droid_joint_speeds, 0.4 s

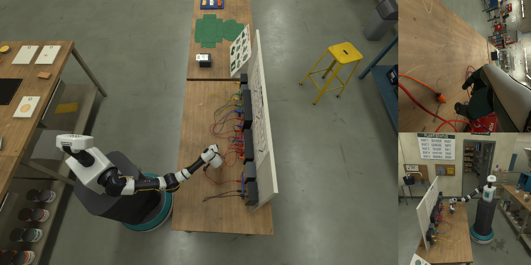R joints 47 28 64 59 -82 -97, 644 -382 91, 51 -11 -86, 21 98 0, 19, tips 15 23 124, 15 71 126, 6 43 74, -10 40 66, -21 39 60. Torso joints 325. Base. Camera 159 -759 1562, 31 35 -88, 68 -73 -5

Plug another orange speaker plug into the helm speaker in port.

[-0.45, -0.01, 0.22, 0.13, 0.85, -0.41, 0.81, 0.000, 0.000, 0.000, 0.000, 0.000, 0.000, 0.000, 0.000, 0.000, 0.000, 0.000, 0.000, 0.000, 0.000, 0.000, 0.000, 0.000, 0.000, 0.000]
